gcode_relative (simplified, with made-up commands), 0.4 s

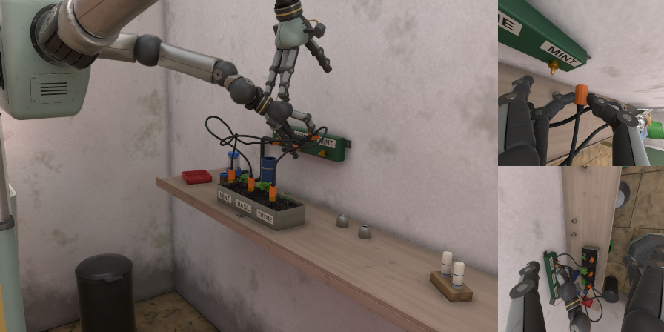R 551 -415 1258, 36 1 -93, -93 -10 -36, 126, tips 0 -76 145, 23 103 129, 0 74 147, -23 103 129. L 726 -239 1077, 67 -52 -53, 0 -72 70, 12, tips 0 16 144, 23 -78 145, 0 -14 146, -23 -84 143. Base. Camera -208 -1298 1349, 54 80 -25, 83 -56 1

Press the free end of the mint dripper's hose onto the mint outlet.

T2 G91 G1 X6.8 Y14.8 Z-52.8 A-0.1 B-0.1 C-0.1 S0.3
